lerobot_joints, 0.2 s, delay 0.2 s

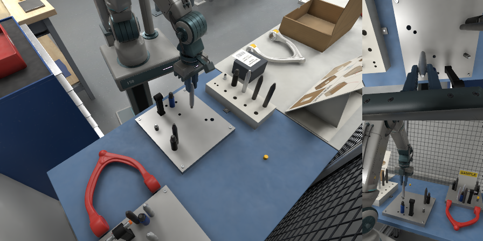R joints 9 16 25 115 -8 51 8, 476 97 181, 0 0 -100, 21 -98 0, 18. Torso joints 507. Camera 934 -162 711, -53 24 -81, 47 88 -4
{"j1.pos": 8.7, "j2.pos": 15.6, "j3.pos": 25.1, "j4.pos": 114.9, "j5.pos": -8.2, "j6.pos": 51.1, "j7.pos": 8.5, "grip.pos": 16, "t1.pos": 507.4}

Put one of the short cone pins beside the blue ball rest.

{"j1.pos": 13.4, "j2.pos": 14.0, "j3.pos": 23.2, "j4.pos": 122.2, "j5.pos": -7.7, "j6.pos": 45.2, "j7.pos": 2.2, "grip.pos": 0, "t1.pos": 507.5}
